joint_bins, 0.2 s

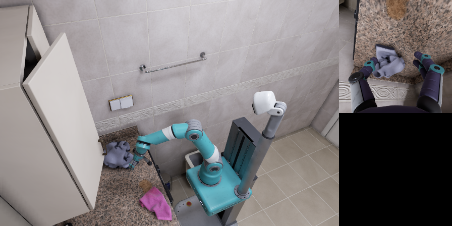R joints 21 20 97 -26 56 -63, 461 -190 1053, 19 -23 -95, 83 55 4, 73, tips 0 -44 122, 10 43 123, -10 43 123. Torso joints 581. Camera 585 581 2155, -29 -67 -68, -92 39 0

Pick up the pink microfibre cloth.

109 120 141 129 137 154 145 128 134 128 128 122 128 128 123 128 128
